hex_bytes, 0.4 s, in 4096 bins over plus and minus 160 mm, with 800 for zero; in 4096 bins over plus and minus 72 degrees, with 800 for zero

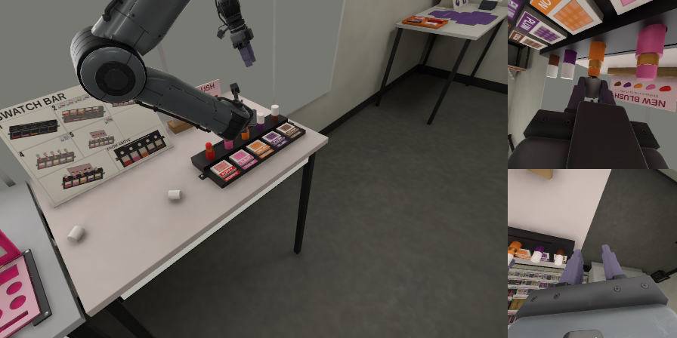R -31 395 1100, 33 94 -9, 29 0 96, 36. L -55 488 798, 2 57 82, -100 0 2, 27. Base. Camera 598, -3 67 74, 100 4 0

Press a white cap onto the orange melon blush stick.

8008008008008008009D68807FE88A800800800FFF800800800
